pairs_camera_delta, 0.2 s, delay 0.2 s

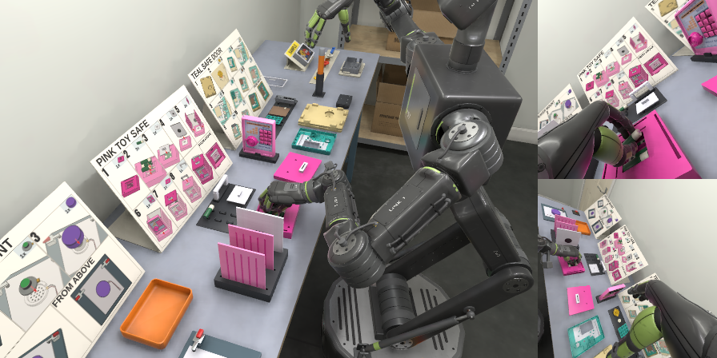R 180 -409 1266, 0 77 64, -94 21 -25, 96, tips 15 -12 123, 21 106 124, 4 106 125, -13 107 122, -28 104 102. L 4 84 1221, -41 64 65, 88 46 10, 10, tips 15 -31 124, 24 -57 126, 7 -56 125, -10 -41 59, -22 -41 54. Base. Camera 880, -1 -77 -64

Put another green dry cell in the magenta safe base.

R: position x=+0 y=+0 z=+0 | L: position x=+0 y=+0 z=+0 grip=+3 thumb thumb_x=+0 thumb_y=+2 thumb_z=+0 index index_x=+0 index_y=-2 index_z=+0 middle middle_x=+0 middle_y=-2 middle_z=+0 ring ring_x=+0 ring_y=+0 ring_z=+0 little little_x=+0 little_y=+0 little_z=+0 | base forward=+0 left=+0 turn_left=+0.0
